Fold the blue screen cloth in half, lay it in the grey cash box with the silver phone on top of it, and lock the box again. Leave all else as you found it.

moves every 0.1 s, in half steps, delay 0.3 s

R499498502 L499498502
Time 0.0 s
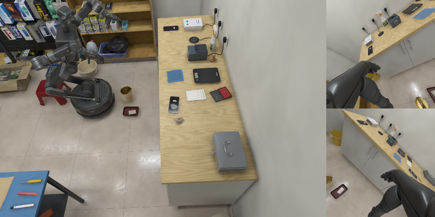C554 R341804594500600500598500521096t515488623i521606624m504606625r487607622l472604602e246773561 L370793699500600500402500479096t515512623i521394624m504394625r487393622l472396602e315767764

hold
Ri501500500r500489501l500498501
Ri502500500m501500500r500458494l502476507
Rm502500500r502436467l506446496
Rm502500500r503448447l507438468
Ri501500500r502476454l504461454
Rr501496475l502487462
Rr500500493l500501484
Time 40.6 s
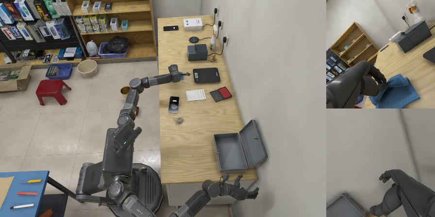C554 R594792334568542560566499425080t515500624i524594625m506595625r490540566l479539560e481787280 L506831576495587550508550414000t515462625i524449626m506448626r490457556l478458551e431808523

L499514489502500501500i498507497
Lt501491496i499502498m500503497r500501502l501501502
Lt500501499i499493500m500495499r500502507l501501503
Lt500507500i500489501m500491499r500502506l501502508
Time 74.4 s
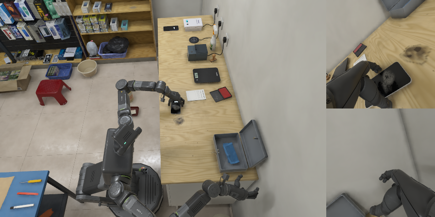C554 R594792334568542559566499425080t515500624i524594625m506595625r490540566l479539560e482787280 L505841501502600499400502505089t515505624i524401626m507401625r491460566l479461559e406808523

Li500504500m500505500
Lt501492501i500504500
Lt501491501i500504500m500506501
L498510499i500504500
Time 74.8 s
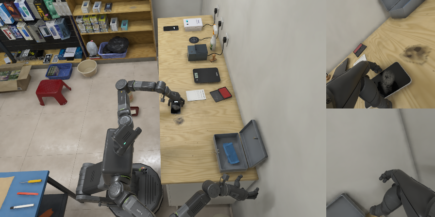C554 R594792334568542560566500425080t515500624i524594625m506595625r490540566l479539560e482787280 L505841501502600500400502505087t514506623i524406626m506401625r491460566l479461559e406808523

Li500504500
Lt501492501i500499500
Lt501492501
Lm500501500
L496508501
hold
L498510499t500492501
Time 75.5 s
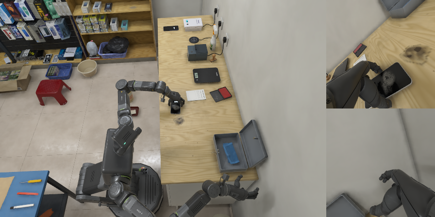C554 R594792334568542560566500425080t515500624i524594625m506595625r490540566l479539560e482787280 L505841501501600500400501505083t515503624i524407626m506401625r491460566l479461559e406808523

Lm500501501
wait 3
Lm500501500
Li500502500m500503500
Lt501484501i500506500m500507500r500499498l500500498
Lt501476500i499509500m500511500r500500497
Lt502475500i499509500m500511500l501500497
L500510500501500498500t502475499i499510500m500510500r500500497
Lt502475499i500513500r500500497l501499498
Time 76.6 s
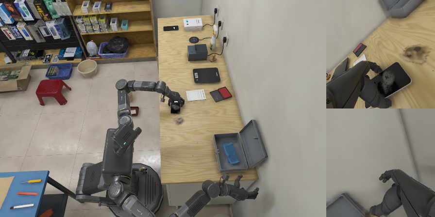C554 R594792334568542560566499425080t515500624i524594625m506595625r490540566l479539560e482787280 L505841501501600500400501505079t514501624i524410626m506403625r491460565l479461559e406808523

Lt502475499i499514500l500500498
Lm500506500r499500497l500500498
Ll500500498
hold
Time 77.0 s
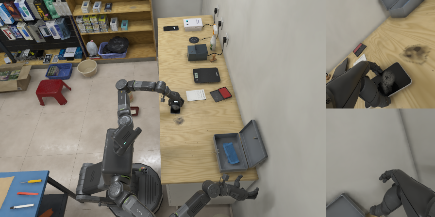C554 R594792334568542560566500425080t515500624i524594625m506595625r490540566l479539560e482787280 L505841501501600500400501505072t514497624i524411625m506410625r491460561l479460556e406808523

Lr500499498l500499498
L500498500500500500500
L500498500501500498500
Lr500499499l500499498
L496496499
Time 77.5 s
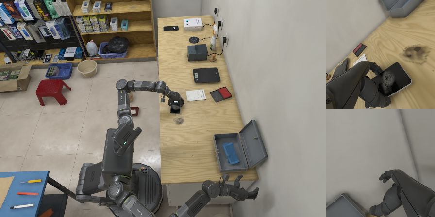C554 R594792334568542560566499425080t515500624i524594625m506595625r490540566l479539560e482787280 L505841501500600500400500505072t514497624i524410625m506409625r490460558l478459553e407808523

L496492499
L498490499r500499499
L499484497
L499480497
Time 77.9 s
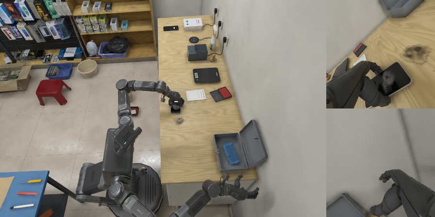C554 R594792334568542559566499425080t515500624i524594625m506595625r490540566l479539560e482787280 L505841501501600500400501505072t515496624i524410626m506409625r490459557l478459551e406808523

L499478497
L499476497
L499478497
L498482499
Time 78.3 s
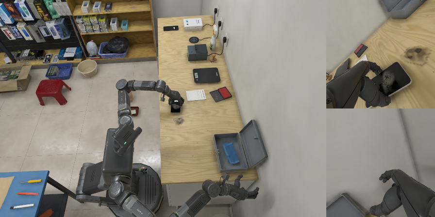C554 R594792334568542559566499425080t515500624i524594625m506595625r490540566l479539560e482787280 L505838501502600500400502505072t515496624i524410626m506409625r490458556l478458551e406808523

hold
L499494497
hold
hold
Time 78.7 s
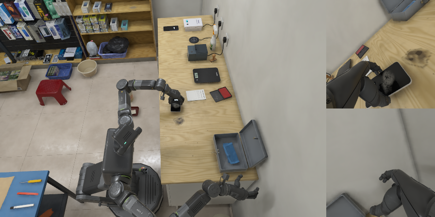C554 R594792334568542559566499425080t515500624i524594625m506595625r490540566l479539560e482787280 L505835502502600500400502505072t515496624i524410626m506409625r490458556l478458551e407808523

hold
L503494490
L510492482498498499500
L520488469499498497500
L530486459
L540482446501498498500
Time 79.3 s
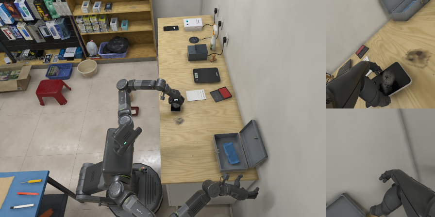C554 R594792334568542559566499425080t515500624i524594625m506595625r490540566l479539560e482787280 L506834500502600500400502505072t515496624i524410626m506409625r490458556l478458551e409808523

L548480436501498496500
L552476429499498496500
L555476425499496496500
L555476425499496496500
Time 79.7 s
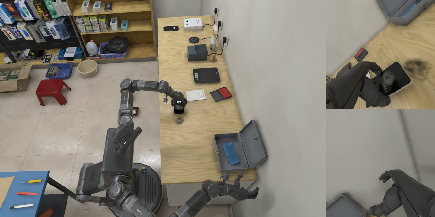C554 R594792334568542559566499425080t515500624i524594625m506595625r490540566l479539560e482787280 L513832491503600500400503503072t514496624i524410626m506409625r490458556l478458551e421808524

L555476425501496496500e593494479
L555476427501498496500e593488471
L555476425499498496500t501477499i500515500r499499500e588488467
L555478425499498496500
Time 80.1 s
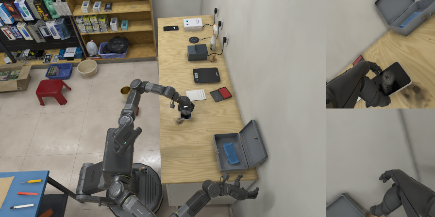C554 R594792334568542559566499425080t515500624i524594625m506595625r490540566l479539560e482787280 L525828476506600499400506501072t514496624i524410626m506409625r490458556l478458551e441808521

L555476427499496496500
L555478427499496496500
L557478426
L557482426501498496500
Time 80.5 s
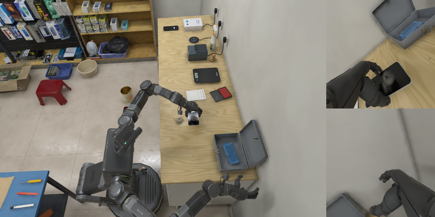C554 R594792334568542559566499425080t515500624i524594625m506595625r490540566l479539560e481787279 L538824461508600500400508499072t514496624i524410626m507409625r490457556l478458551e460805513

L555484425501498496500
L555488427499498496500
L557490426499498496500
L557494426
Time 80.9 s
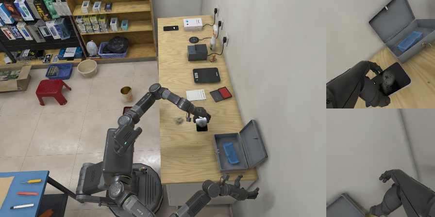C554 R594792334568542559566500425080t515500624i524594625m506595625r490540566l479539560e481787279 L551820446510599500401510497072t514496624i525410626m507409625r489457556l478458551e475803501

L555496425501498496500
L554498429
L552498430t503477499m499507500
L550498436
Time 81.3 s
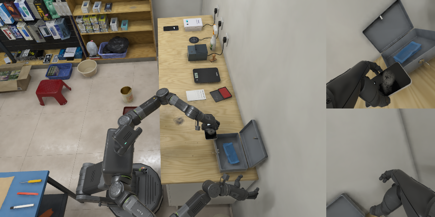C554 R594792334568542559566500425080t515500624i524594625m506595625r490540566l479539560e481787279 L563819430512599500401512496072t514496624i525410626m507409625r489457556l478458551e487800486

L547498439
L543500444
L542502446500500500500
L539504450499500502500
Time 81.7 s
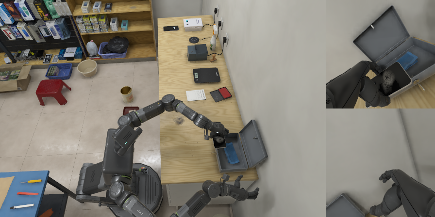C554 R594792333568542560566500425080t515500624i524594625m506595625r490540566l479539560e481787279 L575820415512599501401512495072t514496624i525410626m506409625r489457556l478458551e495798470

L535504455
L529502463499500502500
L522500471
L515498480
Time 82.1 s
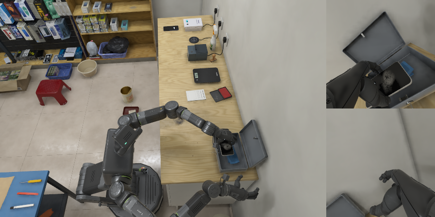C554 R594792333568542560566500425080t515500624i524594625m506595625r490540566l479539560e481787279 L584821404511599501401511495072t515496624i525410626m506409625r489457556l478458551e499797454

L510496488
L504496495
hold
hold
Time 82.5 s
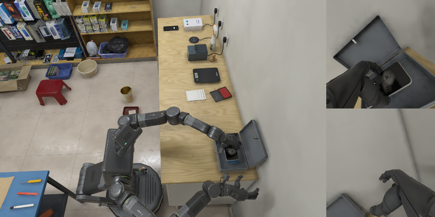C554 R594792333568542560566500425080t515500624i524594625m506595625r490540566l479539560e481787279 L589822398510600501401510495072t515496624i525410626m506409625r489457556l478458551e499796444

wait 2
L497496503
L496496505
hold
Li498515499m500507499
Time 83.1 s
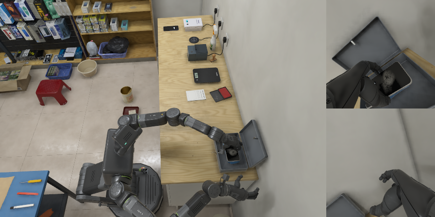C554 R594792333568542560566500425080t515500624i524594625m506595625r490540566l479539560e481787279 L590822397510599501401510495072t515496624i525410626m506409625r489457556l478458551e500796444

L495496503
hold
L497498503
L499504504499500502500
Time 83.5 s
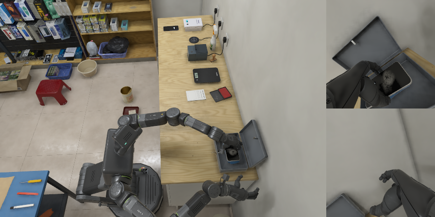C554 R594792333568542560566500425080t515500624i524594625m506595625r490540566l479539560e481787279 L590822397510599500401510495072t515496624i524410625m507409625r489457556l478458551e499796444

L503512505498500506500
L506526502499500508500
L508540502499500510500
L509546505499500510500
